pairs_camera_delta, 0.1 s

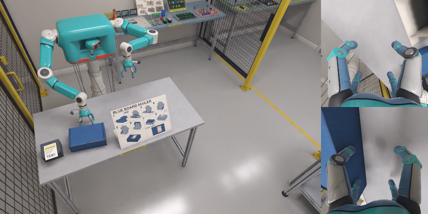R -567 124 1604, 4 88 47, 48 -43 76, 110, tips 0 -61 123, 61 0 123, 0 62 123, -62 0 123. L -246 -263 1630, 0 76 65, 60 52 -61, 99, tips 0 56 123, 56 0 123, 0 -56 123, -57 0 123. Base. Camera 2185, 5 -68 -74

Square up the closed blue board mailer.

R: position x=+5 y=+21 z=-20 rotation rx=+0.1 ry=-1.0 rz=-1.1 grip=+1 thumb thumb_x=+0 thumb_y=+0 thumb_z=+0 index index_x=+0 index_y=+0 index_z=+0 middle middle_x=+0 middle_y=-1 middle_z=+1 ring ring_x=+0 ring_y=+0 ring_z=+0 | L: position x=+0 y=+0 z=+0 grip=+1 thumb thumb_x=+0 thumb_y=+0 thumb_z=+0 index index_x=+0 index_y=+0 index_z=+0 middle middle_x=+0 middle_y=+0 middle_z=+0 ring ring_x=+0 ring_y=+0 ring_z=+0 | base forward=+0 left=+0 turn_left=+0.0
